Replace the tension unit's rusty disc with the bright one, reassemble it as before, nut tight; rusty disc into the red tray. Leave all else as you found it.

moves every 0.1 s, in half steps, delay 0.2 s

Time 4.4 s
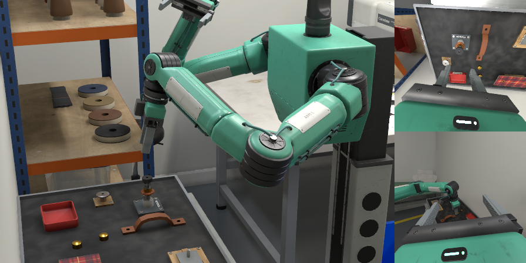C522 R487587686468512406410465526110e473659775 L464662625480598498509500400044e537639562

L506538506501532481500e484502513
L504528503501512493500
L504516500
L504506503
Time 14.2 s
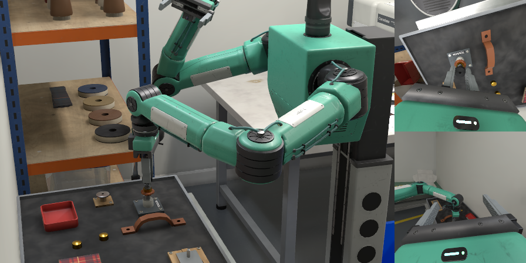C522 R487587685468512406410465526110e473659775 L465685627500600500494500400025e533639564

L503498501500386500500
L502498499499386498500e498498501
L502498499499386498500
L504498498499386498500
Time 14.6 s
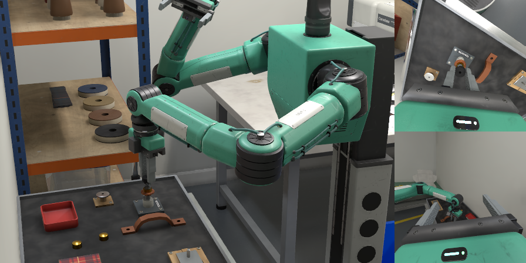C522 R487587686468511406410465526110e473659775 L465685627500600500565500424025e533640565

L504498498499386498500
L505498497499386498500
L505498497499386498500
L507498496501386497500
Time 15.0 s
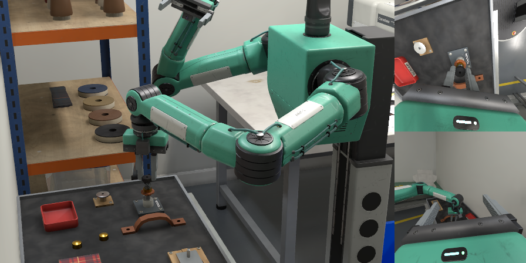C522 R486587686468511406410465526110e473659775 L465685628499600500600501497025e533640565

L508498498501386497500
L508498498499386498500
L509498500499386498500
L509498500499386498500
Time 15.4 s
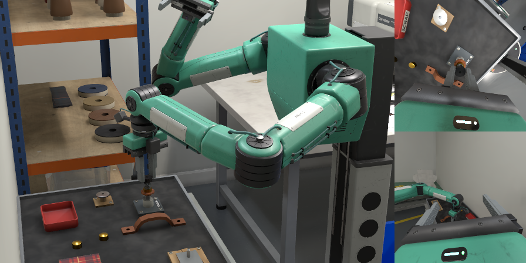C522 R486587686468512406410465526110e473659775 L464685627499600500570500572025e533642565

L509498500501386497500
L509498500501386497500
L510498502501386497500
L510498502501386497500
